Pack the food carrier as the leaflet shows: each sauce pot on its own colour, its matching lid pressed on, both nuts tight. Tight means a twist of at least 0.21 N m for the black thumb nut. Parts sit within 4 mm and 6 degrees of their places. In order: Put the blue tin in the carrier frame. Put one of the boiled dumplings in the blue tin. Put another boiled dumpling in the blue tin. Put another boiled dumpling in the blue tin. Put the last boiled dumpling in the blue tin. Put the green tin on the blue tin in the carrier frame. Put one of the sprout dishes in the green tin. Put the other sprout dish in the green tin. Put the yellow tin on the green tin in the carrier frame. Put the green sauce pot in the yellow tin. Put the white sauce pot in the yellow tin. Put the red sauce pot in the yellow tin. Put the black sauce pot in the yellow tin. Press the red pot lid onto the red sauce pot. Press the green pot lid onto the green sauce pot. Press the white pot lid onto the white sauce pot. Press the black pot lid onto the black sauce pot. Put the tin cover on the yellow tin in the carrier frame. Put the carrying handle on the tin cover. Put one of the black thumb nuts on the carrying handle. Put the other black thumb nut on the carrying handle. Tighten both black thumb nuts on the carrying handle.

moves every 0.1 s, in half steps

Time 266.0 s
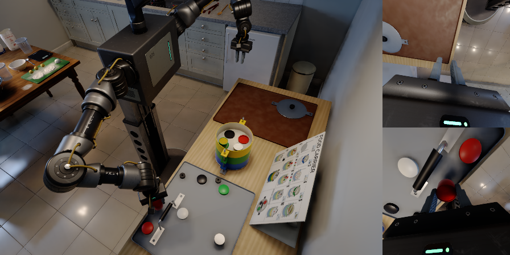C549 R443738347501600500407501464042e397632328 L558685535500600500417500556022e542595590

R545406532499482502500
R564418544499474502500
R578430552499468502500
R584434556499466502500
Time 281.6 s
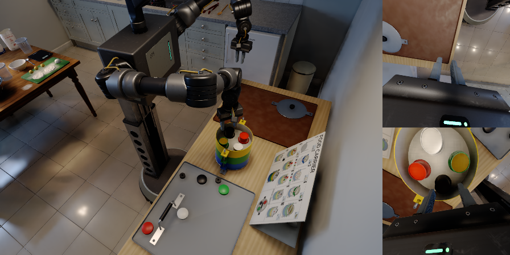C549 R528705426500600500404500471055e496609381 L558685535500600500417500556022e542595590

R426484420500490500500
R417498413499488502500e439484411
R417500415499488502500
R415498414499486502500
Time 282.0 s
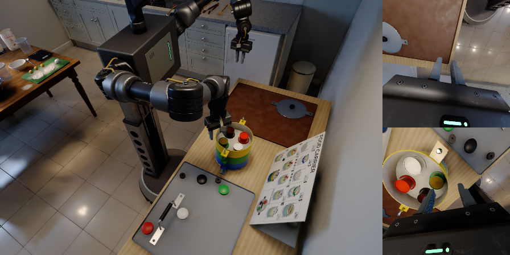C549 R513703409501600500407500463055e485605364 L558685535500600500417500556022e542596590

R415500414500488500500
R415500414502488501500
R415502414501488502500e408498425
R415500412499488502500e401496431
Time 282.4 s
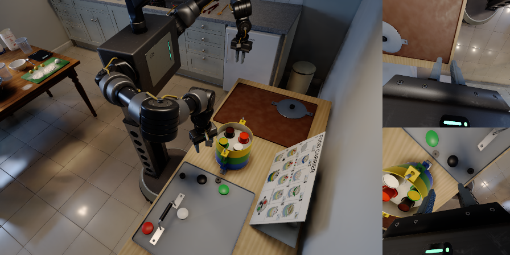C549 R496703392500600501411501455055e467605347 L558685535500600500417500556022e542595590

R417500415498488501500e396500436
R417500415500488500500e381508438
R415500414500486500500
R415500414500488500500
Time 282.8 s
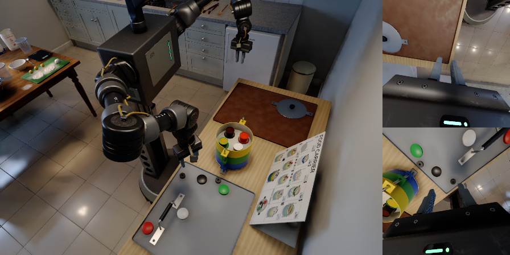C549 R482703377500600501414501449055e444606334 L558685535500600500417500556022e542595590

R415506414499488502500
R419512416499488502500
R420522418499488502500
R421534420498488499500
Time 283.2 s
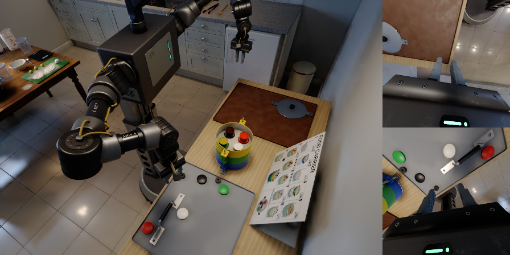C549 R463706358500600501420500441055e417613328 L558685535500600500417500556022e542595590

R423546421498488499500
R426558426498490499500
R431568430500490500500
R436576433500490500500e427550514 Le499500502
